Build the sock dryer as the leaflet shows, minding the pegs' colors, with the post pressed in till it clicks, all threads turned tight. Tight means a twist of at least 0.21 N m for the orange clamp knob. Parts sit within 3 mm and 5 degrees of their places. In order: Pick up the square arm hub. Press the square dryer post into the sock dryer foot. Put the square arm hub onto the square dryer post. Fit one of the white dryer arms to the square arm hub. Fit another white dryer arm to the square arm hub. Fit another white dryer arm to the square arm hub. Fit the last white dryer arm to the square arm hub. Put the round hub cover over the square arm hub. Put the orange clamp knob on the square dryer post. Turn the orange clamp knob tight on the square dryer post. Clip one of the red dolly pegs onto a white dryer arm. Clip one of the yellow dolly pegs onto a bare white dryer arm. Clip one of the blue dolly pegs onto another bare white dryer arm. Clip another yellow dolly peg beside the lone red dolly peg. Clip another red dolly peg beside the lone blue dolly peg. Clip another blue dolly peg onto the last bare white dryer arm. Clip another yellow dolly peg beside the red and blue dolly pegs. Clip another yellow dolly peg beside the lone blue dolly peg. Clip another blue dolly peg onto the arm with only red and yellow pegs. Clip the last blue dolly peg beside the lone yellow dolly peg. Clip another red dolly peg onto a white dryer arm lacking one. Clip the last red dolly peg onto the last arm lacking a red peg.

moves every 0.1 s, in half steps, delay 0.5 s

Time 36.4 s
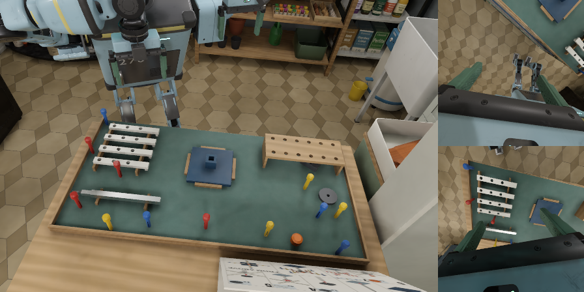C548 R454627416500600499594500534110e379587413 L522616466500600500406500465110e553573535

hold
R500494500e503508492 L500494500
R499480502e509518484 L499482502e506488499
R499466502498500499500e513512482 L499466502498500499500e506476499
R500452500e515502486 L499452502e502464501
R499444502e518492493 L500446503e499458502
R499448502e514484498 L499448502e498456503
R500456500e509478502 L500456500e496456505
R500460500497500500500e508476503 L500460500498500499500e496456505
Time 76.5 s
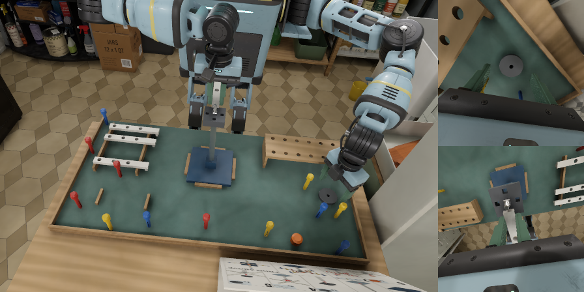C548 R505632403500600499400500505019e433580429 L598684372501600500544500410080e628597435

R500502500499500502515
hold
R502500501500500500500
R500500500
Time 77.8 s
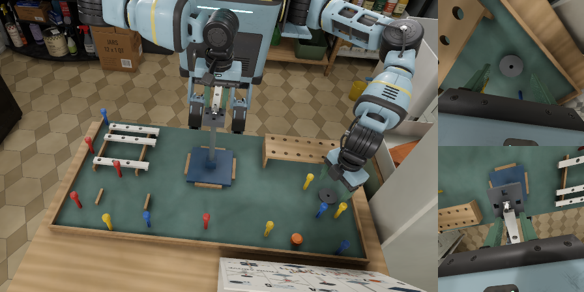C548 R505634403499600499400499505034e433581429 L598684372501600500544500410080e628597435

R429544481500442500500
R420578477500434500500e430550507
R417594477500430500500
R417594477500430500500
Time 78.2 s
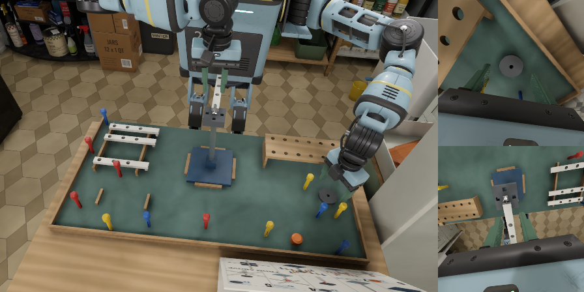C548 R503620402500600498400500497039e432575431 L598683372501600500544500410080e628597435

R418592479500432500500
R418596479499432502500
R420598480499432502500
R421598478500432500500
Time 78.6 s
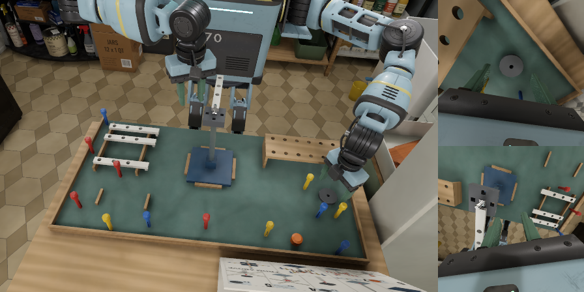C548 R487631398500600499411499454040e420582432 L598684372501600500544500410080e628597435

R426596479500438500500e465540524
R436590482499446502500
R454574488499462502500
R475556494500478500500
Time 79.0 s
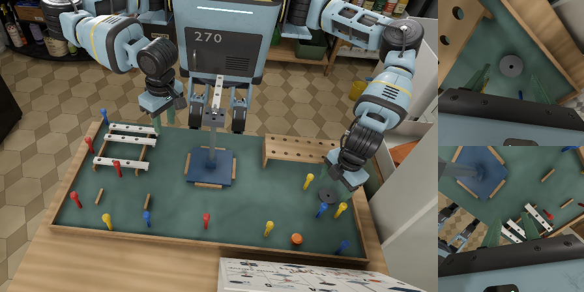C548 R469652394500600499446499416040e406595436 L598684372501600500544500410080e629597435

R491528496500490500500
R498508499
hold
hold
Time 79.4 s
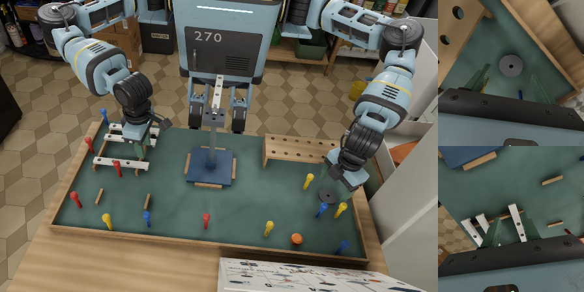C548 R454672390499600499487499401040e398605441 L598683372501600500544500410080e628597435

R500514500
R500528500
R502534501
R500530500
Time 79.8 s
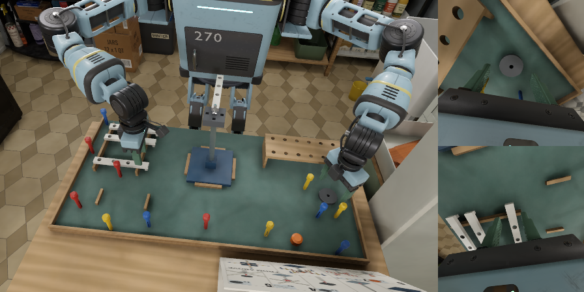C548 R451678389499600499493499400040e397609442 L598684372501600500544500410080e628597435

R500528500
R500526500
R500518500
R500508500500500500470
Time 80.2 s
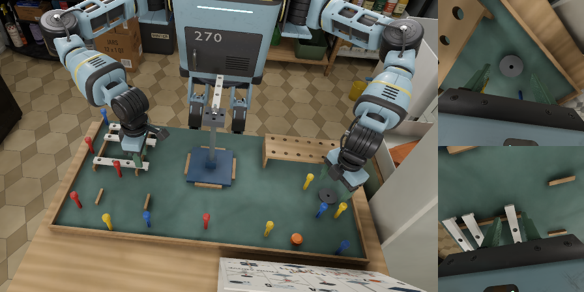C548 R452681389499600499493499400040e397610442 L598684372501600500544500410080e628597435

hold
hold
hold
hold
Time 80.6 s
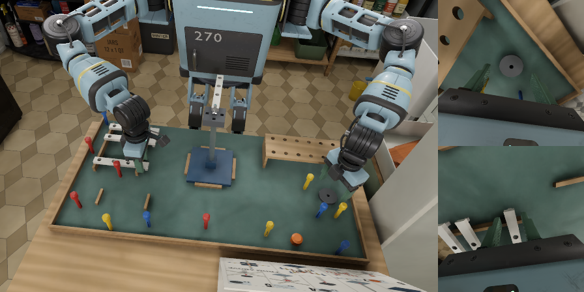C548 R452687389499600499493499400040e398613441 L598684372501600500544500410080e628597435

hold
R500496500
R500478500
R501454498
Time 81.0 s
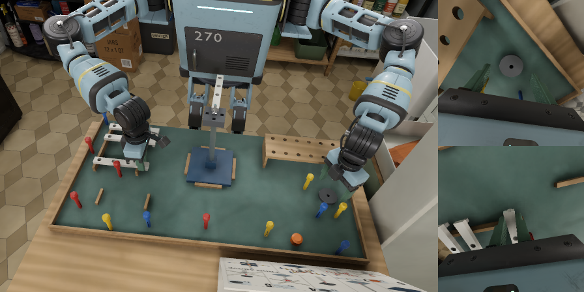C548 R452688389499600499493499400019e398614441 L598684372501600500544500410080e628597435

R507426500500494500500
R517406500500486500500
R531394498500474500500e515446486
R546396499502460501500
R560406500500448503500
R571414499499438502500
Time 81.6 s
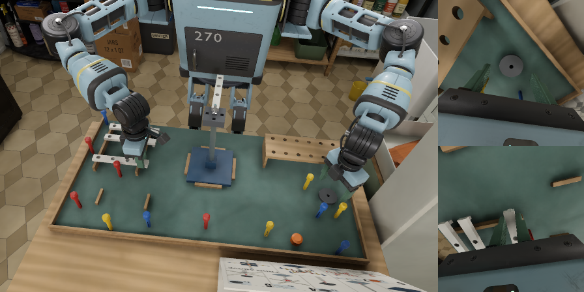C548 R452683389499600499493499400019e398612442 L598684372501600500544500410080e628597435

R574422498499436502500
R574428498499436502500
R574430498499436502500
R574430498499436502500
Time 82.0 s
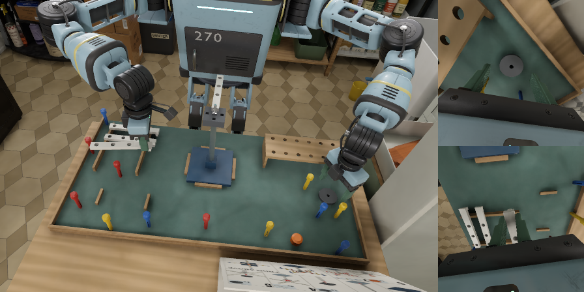C548 R458661389499600499512499401019e400601440 L598684372501600500544500410080e628597435

R576432499499434502500
R575436497499434502500
R574446498500436500500e566468489
R571456499498440499500
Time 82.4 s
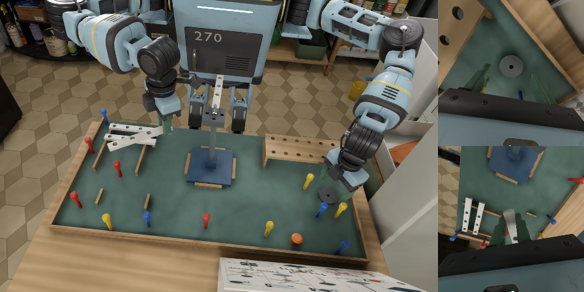C548 R474644389498600498557499418019e412593433 L598684372501600500544500410080e628597435

R557478498497450500500
R541500498499462502500
R524522498500478500500
R510534500
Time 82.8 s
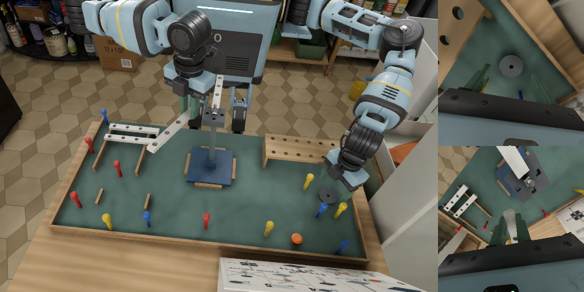C548 R490629388498600496589500454019e426586429 L598684372501600500544500410080e628597435

R502524501
R500508500
hold
hold
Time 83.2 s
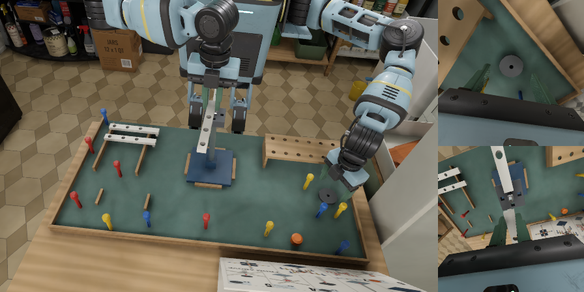C548 R503623388499600495600501491019e438583427 L598684372501600500544500410080e628597435

hold
R500502500500498500500
R500506500
R498508499
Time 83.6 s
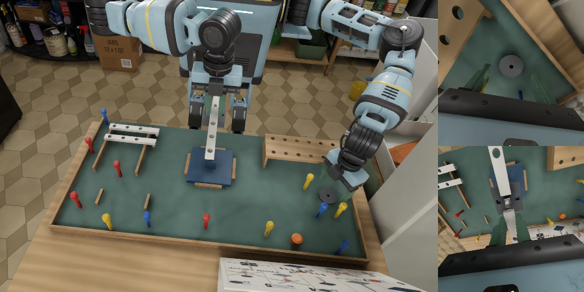C548 R505628388499600495600500494019e438585427 L598683372501600500544500410080e628597435

R498510499
R500510500
R500510500
R500510500
R500510500
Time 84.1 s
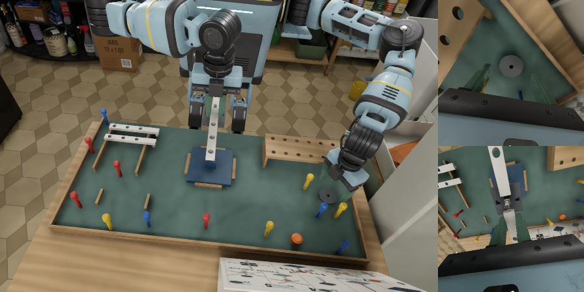C548 R505629388499600495600500495019e438586427 L598684372501600500544500410080e628597435

R500510500
R500510500
R500510500
R500508500
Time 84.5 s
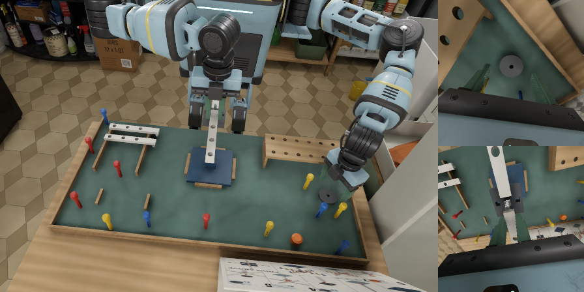C548 R504631388499600496600500495019e438587426 L598684372501600500544500410080e628597435

hold
R500502500501500498515
hold
hold
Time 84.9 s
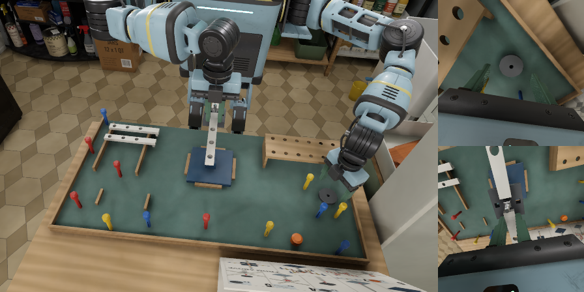C548 R504633388499600495600500495019e437588426 L598684372501600500544500410080e628597435

hold
hold
hold
hold
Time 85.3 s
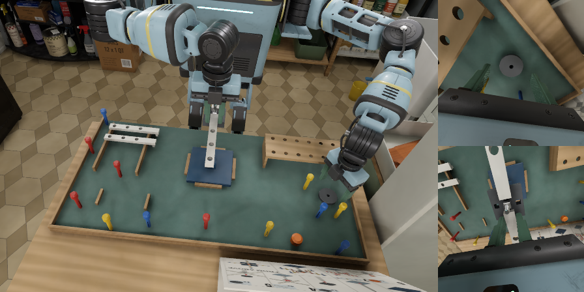C548 R504634388500600496600500495029e437589426 L598684372501600500544500410080e628597435

hold
hold
hold
hold
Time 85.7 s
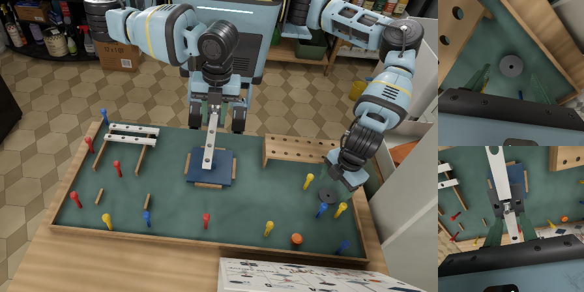C548 R504634388500600496600500495034e437589426 L598684372501600500544500410080e628597435

hold
hold
hold
hold
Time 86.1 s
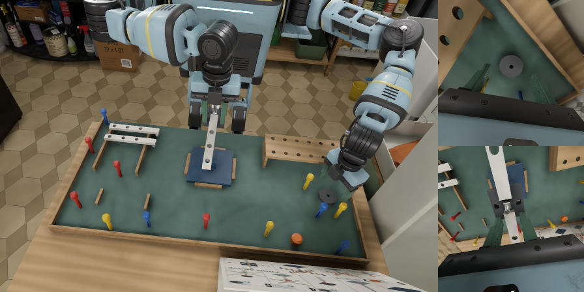C548 R504634388500600496600500495034e437589426 L598684372501600500544500410080e628597435

hold
hold
hold
hold
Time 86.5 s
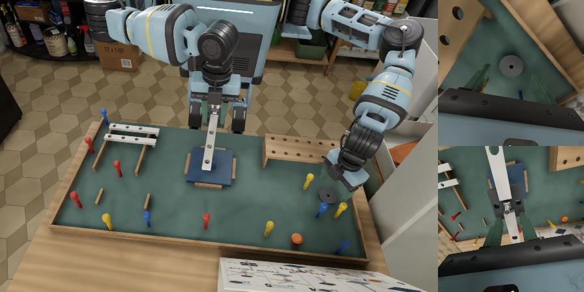C548 R504634388500600496600500495034e437589426 L598684372501600500544500410080e628597435

R500478500
R499454502500502500500
R495434506498506499500
R487428510500510500506
R474446515500522500500
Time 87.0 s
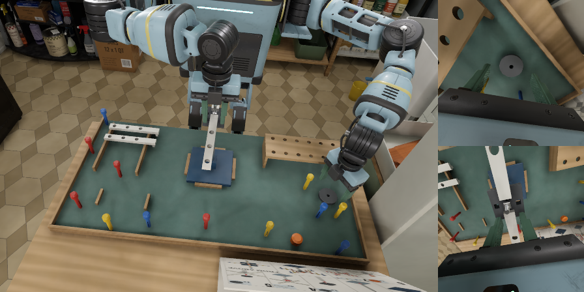C548 R504634388500600496600500495034e437589426 L598684372501600500544500410080e628597435

R462478521500536500500
R445522526502548501500
R433554532503558500500
R429576534503562500500
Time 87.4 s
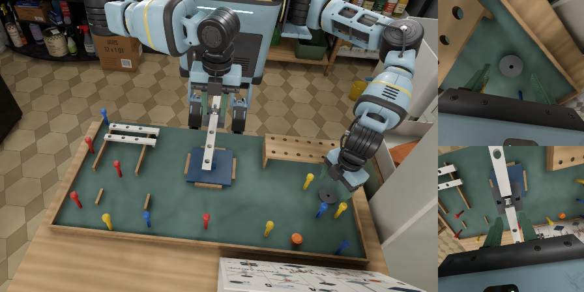C548 R504626388500600496600499493034e437585427 L598684372501600500544500410080e628597435

R429584534501564498500e420532523
R431586535501564498500
R431586535503564500500
R431586535503562500500
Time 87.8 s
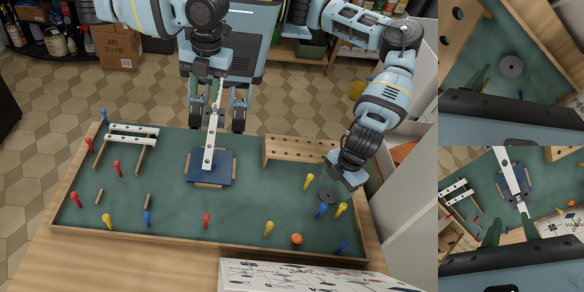C548 R496621393499600495595500468040e429582429 L598684372501600500544500410080e628597435

R432586534501562498500
R432588534501562498500
R433588532501560498500
R438586529500554500500e452536541
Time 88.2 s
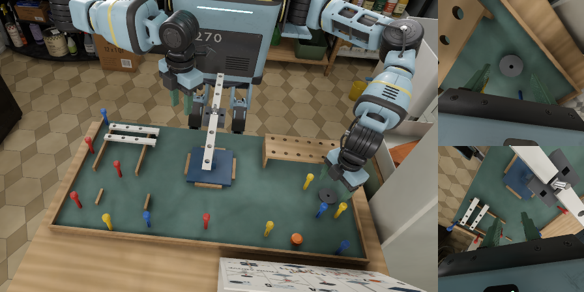C548 R481638400499600497570499429040e411589434 L598683372501600500544500410080e628597435

R448582526500548500500e460532537
R467564518501532498500
R481546508500516500500
R493522502500508500500
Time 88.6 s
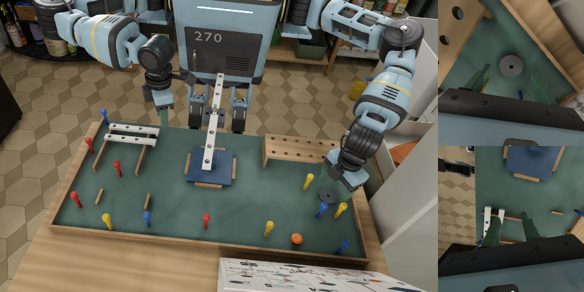C548 R466657408499600499530499405040e397599442 L598684372501600500544500410080e628597435

R499508502500502500500
R500500500
hold
R500502500
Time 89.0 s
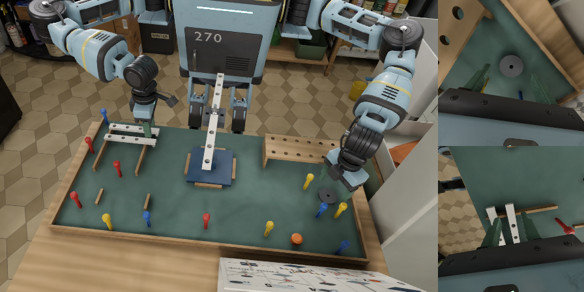C548 R455675414500600499496499400040e388606450 L597684372501600500544500410080e629597435

R500514500
R500526500
R500532500
R500532500
R500530500
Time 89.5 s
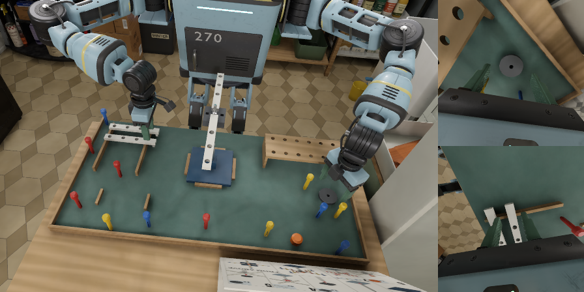C548 R453678414500600499493499400040e387608451 L598684372501600500544500410080e629597435

R500524500
R500518500
R500510500500500500470
hold
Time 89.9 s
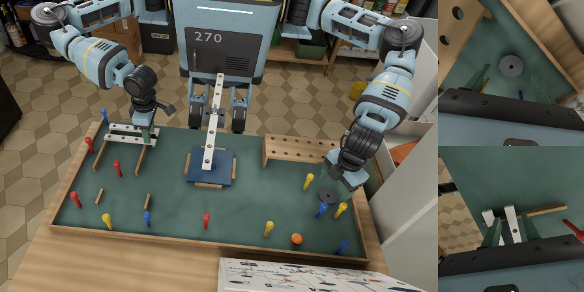C548 R454682414499600499493499400040e388610451 L598684372501600500544500410080e629597435

R500500500
hold
R500496500
R500476500
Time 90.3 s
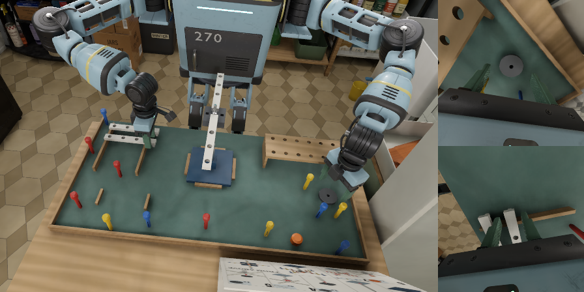C548 R453688414499600499493499400040e388613450 L598684372501600500544500410080e629597435

R500450500500502500500
R504420498500508500500e498458499
R512400497500518500500e505448494
R526390492500536500500
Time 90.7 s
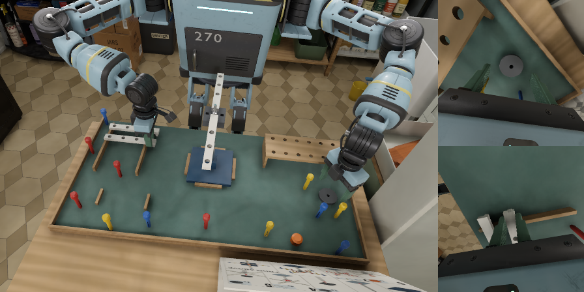C548 R454688414499600499493499400019e388613450 L598684372501600500544500410080e629597435

R536396489502552501500
R541414486502562501500
R544428485500566500500
R545436486500568500500e539462472
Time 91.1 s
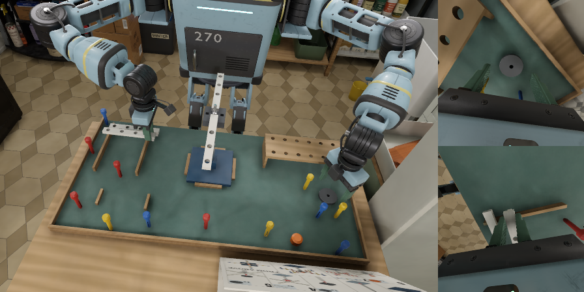C548 R454678414500600499490499400019e388608451 L598684372501600500544500410080e629597435

R546440485500568500500e539460474
R546440485500568500500e541460476
R545440484500570500500
R544442485500568500500
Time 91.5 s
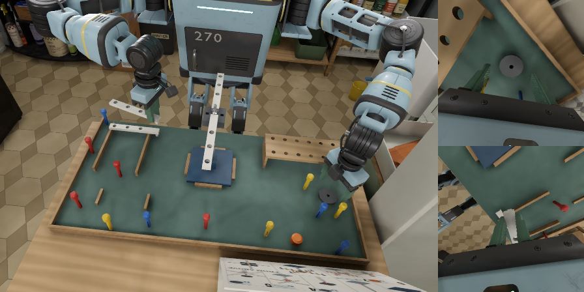C548 R461656412499600499456499410019e392598446 L598684372501600500544500410080e628597435

R545438486498568499500
R545440486500570500500
R544440485500568500500
R544442485500568500500
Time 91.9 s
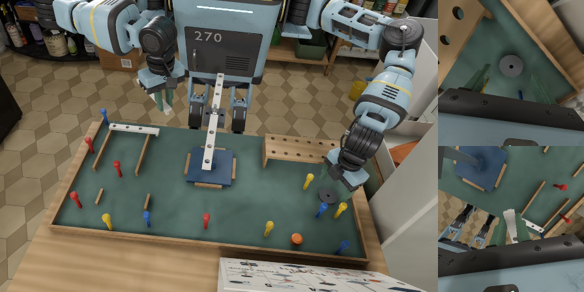C548 R471642408499600499417499444019e401590440 L598683372501600500544500410080e628597435

R545444486500568500500
R545446486500568500500
R546448485500568500500e553456500
R544454485500568500500
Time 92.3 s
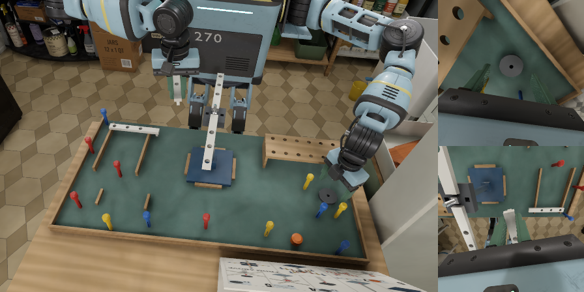C548 R481629405500600499400499493019e411582437 L598683372501600500544500410080e629597435

R544458485500568500500
R544466485500568500500
R544474485498568499500
R545486486498568499500
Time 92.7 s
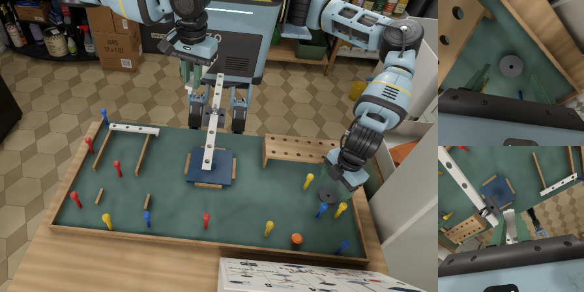C548 R490617402499600499410500543019e422573435 L598684372501600500544500410080e629597435

R545500486500566500500
R540524487500560500500
R531550488500548500500
R520578493500532500500
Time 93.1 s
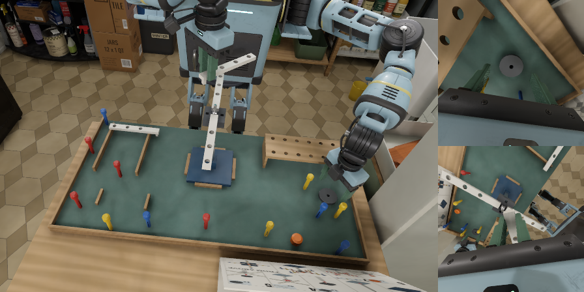C548 R500607399499600499443500582019e434565435 L598684372501600500544500410080e628597435

R511590496498518499500
R504578498
R500554500500502500500
R499528502
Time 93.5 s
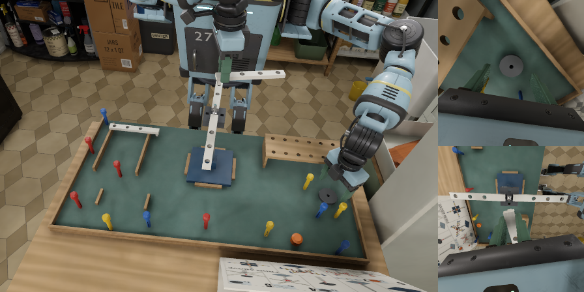C548 R510607396499600499488501599019e444563435 L598684372501600500544500410080e628597435

hold
R500500500
hold
hold
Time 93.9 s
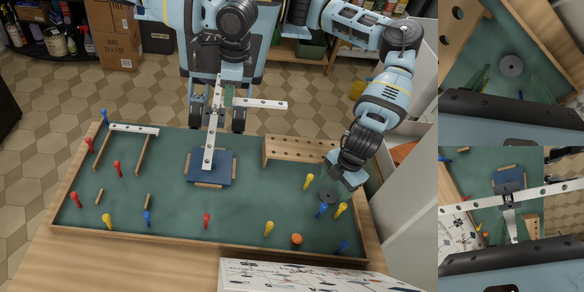C548 R513625395499600499505501600019e445569432 L598684372501600500544500410080e629597435

R500502500
R501506498500502500500
R501510498
R500510500
R500508500
R500508500
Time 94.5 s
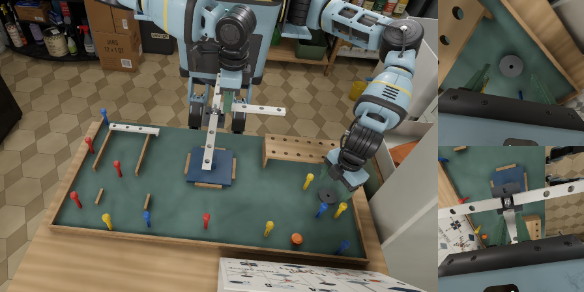C548 R513628395499600499505501600019e445571431 L598684372501600500544500410080e629597435

R500510500
R500510500
R500510500
R500510500
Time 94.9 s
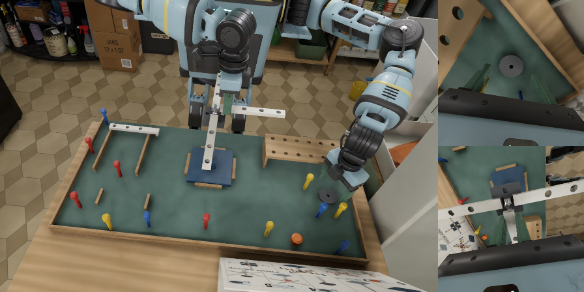C548 R513630395499600499506501600019e445572431 L598684372501600500544500410080e629597435

R500510500
R500510500
hold
R500502500500500500515
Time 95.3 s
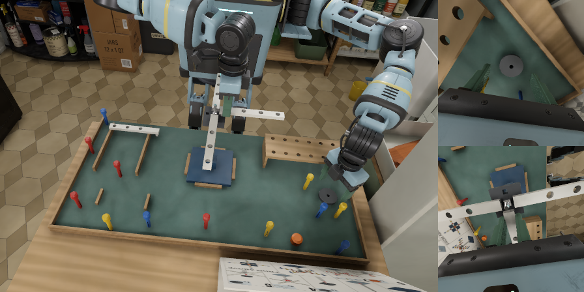C548 R513632395499600499506501600019e445572430 L598684372501600500544500410080e628597435

hold
hold
hold
hold
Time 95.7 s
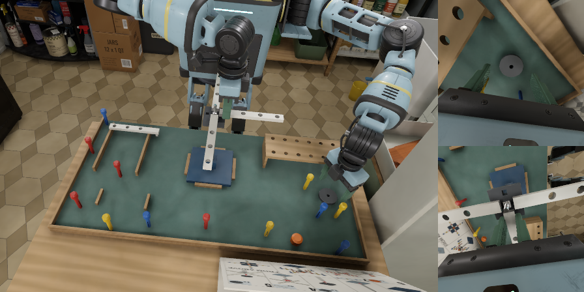C548 R513634395499600499506501600019e444573430 L598684372501600500544500410080e628597435

hold
R500474500
R498450499500498500500
R492444504500488500500
R484452511501474498506
R471462516500456500500
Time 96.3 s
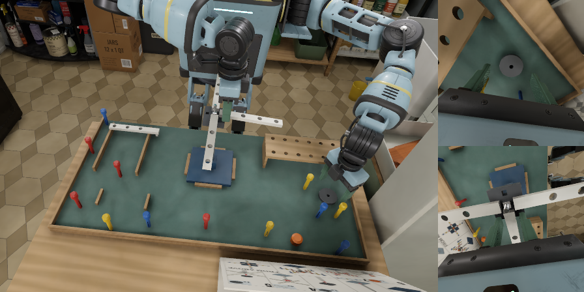C548 R513635395499600499506501600034e444574430 L598684372501600500544500410080e629597435

R461472518500442500500
R456478522500434500500
R454478525500430500500
R455478526500430500500
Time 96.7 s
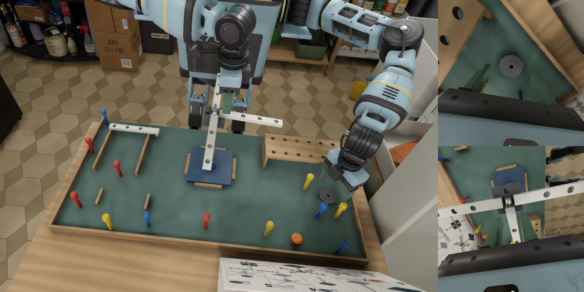C548 R512626395499600499502501600034e444570431 L598684372501600500544500410080e629597435

R456482525502430501500e453500512
R455492524502430501500e453504512
R455502524500430500500
R454518525500430500500
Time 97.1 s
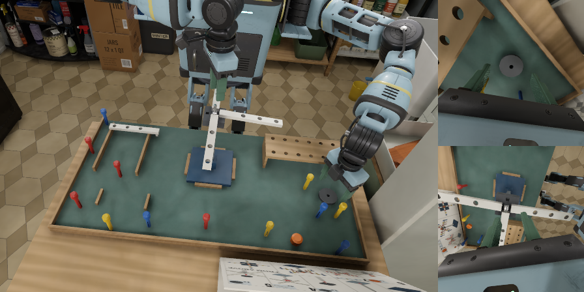C548 R504620399500600499462501593040e435569433 L598684372501600500544500410080e629597435

R454528525500428500500
R455540524500428500500
R455548524500428500500
R456556525502430501500
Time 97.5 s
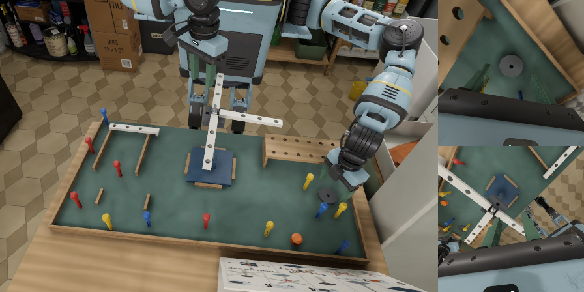C548 R494616404500600499420500560040e424569436 L598683372501600500544500410080e628597435

R455564526502430501500e454540515
R454572525500430500500
R454576525500430500500
R454584525500430500500
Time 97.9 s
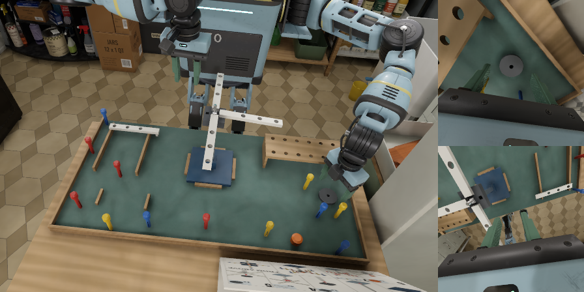C548 R484622410500600499401500511040e413576437 L598684372501600500544500410080e628597435

R455588524500430500500
R456594525500428500500e457550530
R456596525500430500500e460546533
R456598525500432500500e462546534
